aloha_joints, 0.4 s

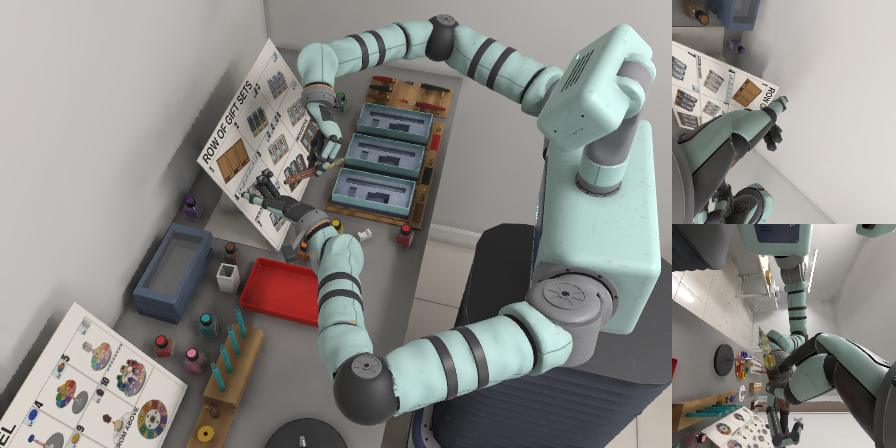R joints 90 50 -64 80 -48 75 46, 516 -3 318, 22 68 -70, -74 58 33, 4, tips 15 28 104, 15 49 106, 5 38 52. L joints 89 60 -89 114 123 56 115, 585 60 363, 50 -39 77, -63 44 63, 0, tips 53 -81 67, 19 -54 79, 4 -55 83. Torso joints 237. Base. Camera 277 723 1142, 16 -59 -79, -97 -26 0
[1.555, 1.050, -1.557, 1.993, 2.149, 0.973, 1.999, 0.00, 0.053, -0.081, 0.067, 0.019, -0.054, 0.079, 0.004, -0.055, 0.083, 1.569, 0.877, -1.120, 1.395, -0.833, 1.309, 0.809, 0.04, 0.015, 0.028, 0.104, 0.015, 0.049, 0.106, 0.005, 0.038, 0.052, 0.237, 0.000, 0.000, 0.000]

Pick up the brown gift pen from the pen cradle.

[1.570, 0.985, -1.580, 2.054, 2.169, 1.093, 1.880, 0.00, 0.050, -0.083, 0.066, 0.019, -0.049, 0.075, 0.004, -0.049, 0.078, 1.568, 0.876, -1.121, 1.394, -0.834, 1.309, 0.808, 0.00, 0.017, 0.043, 0.099, 0.016, 0.035, 0.100, 0.005, 0.038, 0.052, 0.237, 0.000, 0.000, 0.000]
